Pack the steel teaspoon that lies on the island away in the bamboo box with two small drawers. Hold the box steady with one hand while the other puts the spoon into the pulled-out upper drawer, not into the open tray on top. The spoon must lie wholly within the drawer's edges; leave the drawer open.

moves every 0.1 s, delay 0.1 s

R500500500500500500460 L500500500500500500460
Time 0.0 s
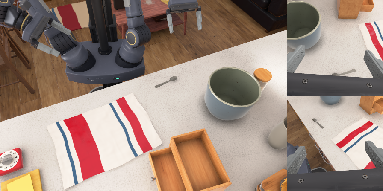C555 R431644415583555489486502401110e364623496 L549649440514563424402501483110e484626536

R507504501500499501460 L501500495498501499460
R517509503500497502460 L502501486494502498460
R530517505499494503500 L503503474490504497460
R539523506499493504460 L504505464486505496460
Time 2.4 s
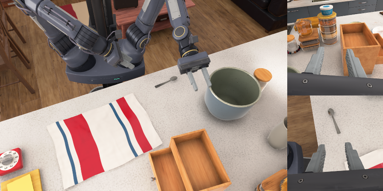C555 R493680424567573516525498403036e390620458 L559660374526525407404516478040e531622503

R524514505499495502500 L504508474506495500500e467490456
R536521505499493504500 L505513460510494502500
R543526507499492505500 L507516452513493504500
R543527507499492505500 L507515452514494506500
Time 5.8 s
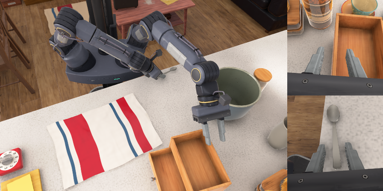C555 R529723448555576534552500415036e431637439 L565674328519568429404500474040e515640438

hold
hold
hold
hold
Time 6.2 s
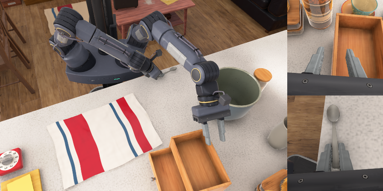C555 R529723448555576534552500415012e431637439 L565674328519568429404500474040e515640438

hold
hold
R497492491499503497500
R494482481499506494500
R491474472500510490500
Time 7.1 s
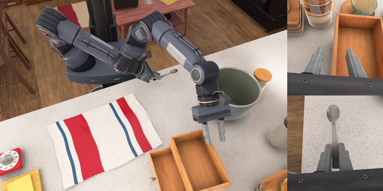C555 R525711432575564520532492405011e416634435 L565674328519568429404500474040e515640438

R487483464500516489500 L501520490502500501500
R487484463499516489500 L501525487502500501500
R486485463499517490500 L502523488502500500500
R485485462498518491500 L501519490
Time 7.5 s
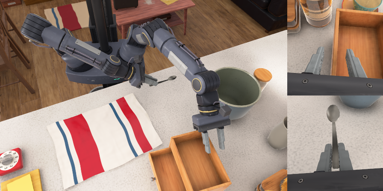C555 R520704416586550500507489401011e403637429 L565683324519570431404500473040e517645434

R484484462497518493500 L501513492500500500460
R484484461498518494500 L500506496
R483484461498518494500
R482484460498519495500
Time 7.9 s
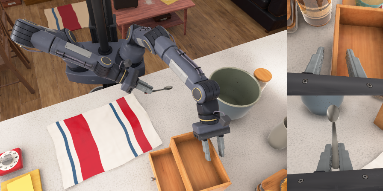C555 R513698399588541476479487403011e393640426 L566688320519571432404500474040e518651430

R482484459499519496500e495496504 L499499501
R483484458500520496500e501492508
R483485458501520497500e506491509
R485486458502519497500e511490510
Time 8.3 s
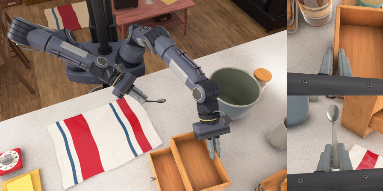C555 R506692381580536452453488413011e390639427 L566688320519571432404500474008e518651430

R488488459505518497500e517490509
R493491459507518497500e524492508
R498493462509517497500e529494506 L498499501
R503495465511516497500e532498503 L497494503500502500500
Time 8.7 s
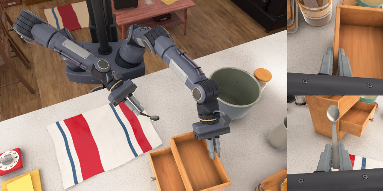C555 R503688364566538436431497427011e396635431 L566688320519571432404500473008e518651430

R507497468513514496500 L495490505500506500500
R510499472514513496500 L491490509500510500500
R510501475514512495500 L487491512500513501500
R511502478515511495500 L487493512499513502500
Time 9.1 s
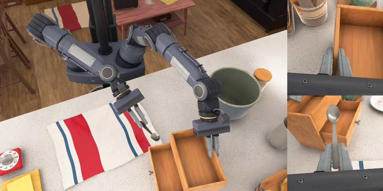C555 R506687350555548432418513444011e408636430 L564687322513571431401502483008e519649432

R511503479516511495500 L489493511499511502500
R511503482516511496500 L493498507498506502500
R511502484515511495500 L495501505498503502500
R510502486514510495500 L497502503
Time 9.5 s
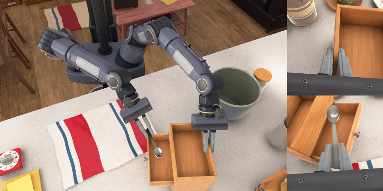C555 R512689341547561436412530463011e416647422 L561687325503571429400502497008e521644436

R509502487514510495500
R507501490512508496500 L498499501500500501500
R504500494508506498500
R501500498503503499500 L498498502
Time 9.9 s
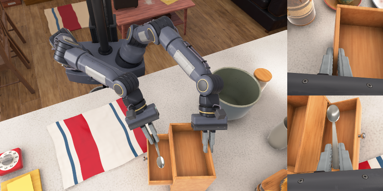C555 R516690336543570443410540481011e428658418 L561688326502571429400500498008e522644437

hold
hold
hold
R499498501
hold
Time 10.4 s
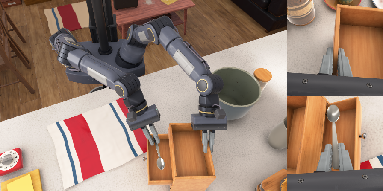C555 R516691335543571444410541483011e431660419 L561688326502571429400500498008e522644437

R501504501
R505514501
R508522500
R510525500
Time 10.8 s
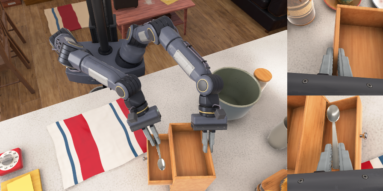C555 R517693335543571444410541483011e432661418 L561688326502571429400500498008e522644437

R509522500500500500500
R507517501
R505513501
R503510501
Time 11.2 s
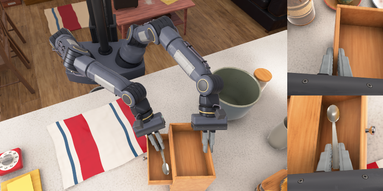C555 R522703335542571444410540483011e436666417 L561688326502571429400500498008e522644437

R502507501
hold
hold
hold
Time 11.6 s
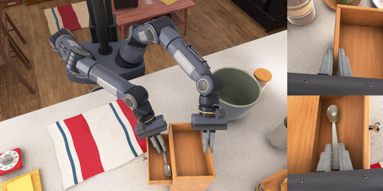C555 R523706334542571444410541483011e437668417 L561688326502571429400500498008e522644437

hold
hold
R498499502
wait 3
R498499501500500500510
R498499501500500500507
R498499502
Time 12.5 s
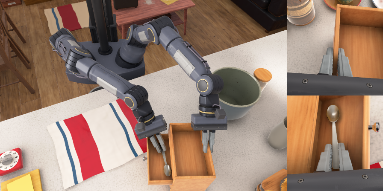C555 R523706334542571444410540483011e437668417 L561688326502571429400500498008e522644437

hold
hold
hold
R496494502
R492485502
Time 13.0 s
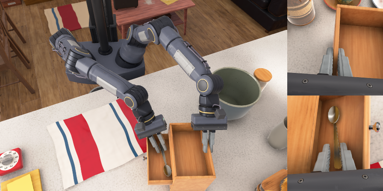C555 R523706335542571444410540483018e437668417 L561688326502571429400500498008e522644437

R488476502
R486471503
R486471508500500500532
R485473515
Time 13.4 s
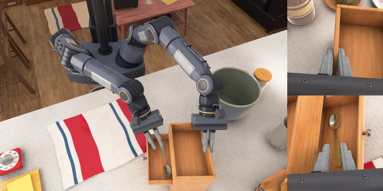C555 R518696335542571444410541483018e433663418 L561688326502571429400500498008e522644437

R484477525
R484483537
R485489545e469463517
R485491548e472465521
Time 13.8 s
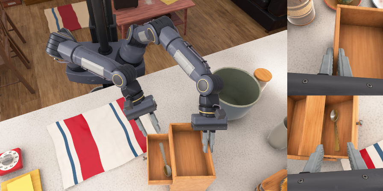C555 R513688347542571444410540483049e422651421 L561688326502571429400500498008e522644437

R486493542501500500500e478473519 L500496500500498500500
R490494531 L502492498500496500500
R494497518 L505490496500492500500
L507491493499489501500
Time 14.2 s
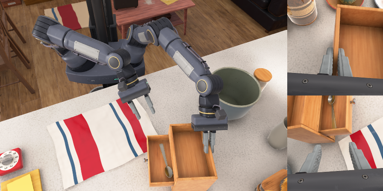C555 R508685362542571444410541484050e413638429 L562687325505571430400502494008e521645436

L506494492498488502500
L507495493499488502500
L505498496499491502500
L502501498498495503500
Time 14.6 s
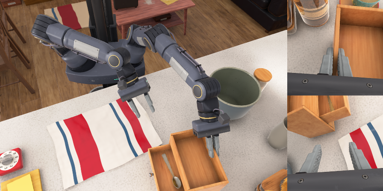C555 R508685363542571444410541484050e412637429 L565686321518571432403502477008e518649431

L500502500
hold
L498498503
hold
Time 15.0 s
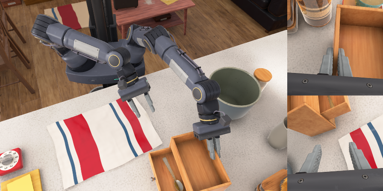C555 R508685363542571444410540484050e412637429 L566688320519571432403500474008e518651430

hold
L498500501500500500532
hold
L499500501
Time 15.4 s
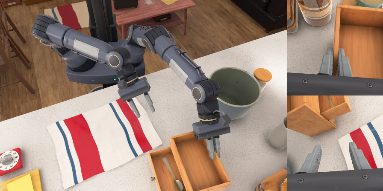C555 R508685363542571444410540484050e412638429 L566688320519571432403500474008e518650430

R499499501
hold
hold
L498495504
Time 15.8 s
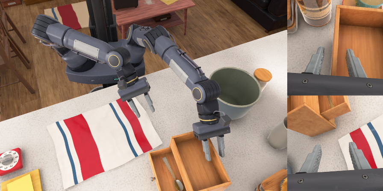C555 R508685363542571444410541484050e412638429 L566688320519571432403500474040e518651430

L497486509
L496477514
L495473517
L493473520
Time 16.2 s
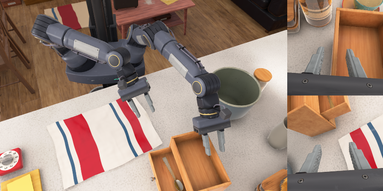C555 R508685363542571444410541484050e412638429 L565682324519571432404500474040e517647432

L491475526
L490478533
L489481540
L489486538
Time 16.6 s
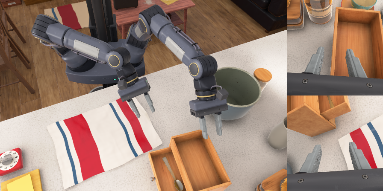C555 R508685363542571444410541484050e412638429 L562672335518570431403500474040e513636442

L491490530
L494494517
L498497507
L499499502
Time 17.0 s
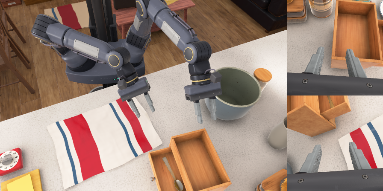C555 R508685363542571444410541484050e412638429 L559669346518570432403500474040e511627455

hold
hold
hold
hold
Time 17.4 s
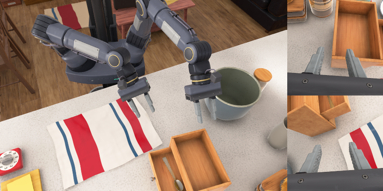C555 R508685363542571444410541484050e412638429 L559669346519571432404500474040e511627455

hold
hold
hold
hold
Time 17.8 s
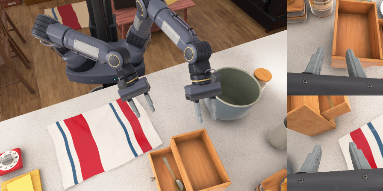C555 R508685363542571444410541484050e412638429 L559669346518571432404500474040e511627455

done
